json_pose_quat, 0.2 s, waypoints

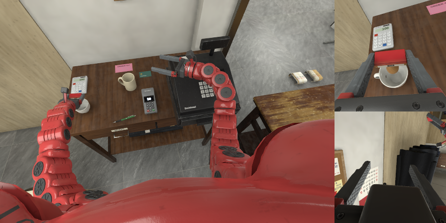R 691 -72 330, 54 84 -11, -84 54 4, 80. L 717 388 151, 83 11 -54, 1 -98 -18, 61. Camera 150 -12 832, 49 -9 -87, -18 -98 0
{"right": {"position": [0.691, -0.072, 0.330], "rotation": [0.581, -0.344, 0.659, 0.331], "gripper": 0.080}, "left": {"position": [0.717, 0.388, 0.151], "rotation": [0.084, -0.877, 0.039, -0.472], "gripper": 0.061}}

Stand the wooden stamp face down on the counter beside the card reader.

{"right": {"position": [0.693, -0.067, 0.327], "gripper": 0.058}, "left": {"position": [0.718, 0.388, 0.152], "rotation": [0.080, -0.878, 0.043, -0.471], "gripper": 0.051}}
